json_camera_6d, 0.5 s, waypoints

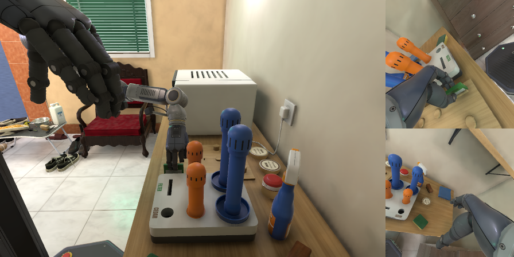R -146 -38 258, 0 90 43, 97 11 -23, 96, tips 15 -12 123, 21 106 124, 4 106 125, -13 107 122, -28 104 102. L -68 127 734, 0 91 42, -3 -42 91, 15, tips 15 -31 124, 24 -61 126, 6 -61 126, -10 -40 66, -21 -39 60. Base. Camera 488, 0 -90 -43
{"right": {"position": [-0.146, -0.038, 0.258], "rotation": [0.252, -0.416, 0.874, 0.968, 0.108, -0.227], "gripper": 0.096, "thumb": [0.015, -0.012, 0.123], "index": [0.021, 0.106, 0.124], "middle": [0.004, 0.106, 0.125], "ring": [-0.013, 0.107, 0.122], "little": [-0.028, 0.104, 0.102]}, "left": {"position": [-0.068, 0.127, 0.734], "rotation": [-1.000, 0.013, -0.022, -0.026, -0.425, 0.905], "gripper": 0.015, "thumb": [0.015, -0.031, 0.124], "index": [0.024, -0.061, 0.126], "middle": [0.006, -0.061, 0.126], "ring": [-0.010, -0.040, 0.066], "little": [-0.021, -0.039, 0.060]}, "base": [0.000, 0.000, 0.000]}

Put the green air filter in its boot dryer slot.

{"right": {"position": [-0.146, -0.038, 0.258], "rotation": [0.252, -0.416, 0.874, 0.968, 0.108, -0.228], "gripper": 0.096, "thumb": [0.015, -0.012, 0.123], "index": [0.021, 0.106, 0.124], "middle": [0.004, 0.106, 0.125], "ring": [-0.013, 0.107, 0.122], "little": [-0.028, 0.104, 0.102]}, "left": {"position": [-0.069, 0.118, 0.729], "rotation": [-1.000, 0.013, -0.022, -0.026, -0.425, 0.905], "gripper": 0.006, "thumb": [0.014, -0.033, 0.124], "index": [0.024, -0.054, 0.126], "middle": [0.006, -0.053, 0.125], "ring": [-0.010, -0.040, 0.066], "little": [-0.021, -0.039, 0.060]}, "base": [0.000, 0.000, 0.000]}
